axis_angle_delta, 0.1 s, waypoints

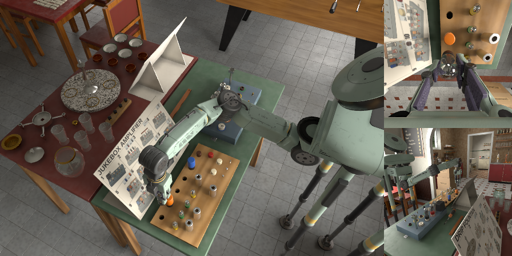R 644 413 157, 1 0 -100, -100 -1 -1, 31. Base. Camera 303 780 1189, 29 -53 -79, -89 -46 -2

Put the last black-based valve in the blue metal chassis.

position: 0.7 -12.0 7.7; rotation: -0.58 0.79 -0.19 0.3; gripper: 1.9
base: 0.0 0.0 0.0
